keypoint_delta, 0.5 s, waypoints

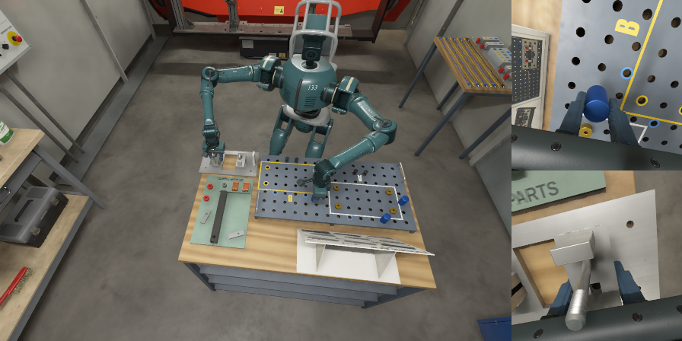R -244 1062 828, 0 100 -1, -99 0 11, 45. L 243 972 535, 1 100 0, 11 0 99, 31. Base. Camera 1915, -2 82 57, 100 3 0

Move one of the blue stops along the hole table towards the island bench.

R501498499489500504509500502 L346506563496501469503501530 B500500500
